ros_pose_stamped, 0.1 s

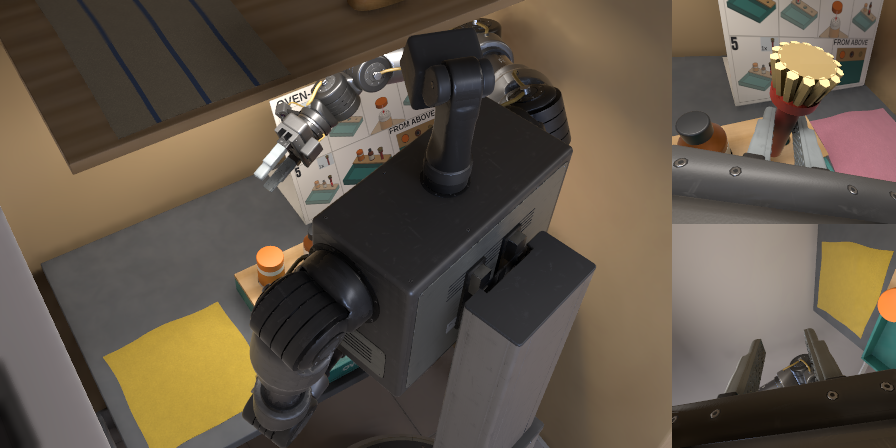R 454 -20 1150, -2 92 -38, 3 -38 -92, 45. L 370 -168 963, 66 -62 -42, -68 -73 0, 21. Base. Camera -376 665 2306, 44 -46 -77, -72 -69 1
right_pose: {position: {x: 0.4540, y: -0.0203, z: 1.1497}, orientation: {x: -0.831, y: -0.021, z: 0.000, w: 0.556}}
right_gripper: {position: 0.0449}
left_pose: {position: {x: 0.3695, y: -0.1680, z: 0.9634}, orientation: {x: 0.783, y: -0.310, z: 0.501, w: 0.198}}
left_gripper: {position: 0.0205}
base: {forward: 0.0000, left: 0.0000, turn_left: 0.000}

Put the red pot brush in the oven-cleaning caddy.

right_pose: {position: {x: 0.4540, y: -0.0206, z: 1.1497}, orientation: {x: -0.831, y: -0.021, z: 0.000, w: 0.556}}
left_pose: {position: {x: 0.3787, y: -0.1905, z: 0.9612}, orientation: {x: 0.784, y: -0.310, z: 0.501, w: 0.198}}
left_gripper: {position: 0.0095}
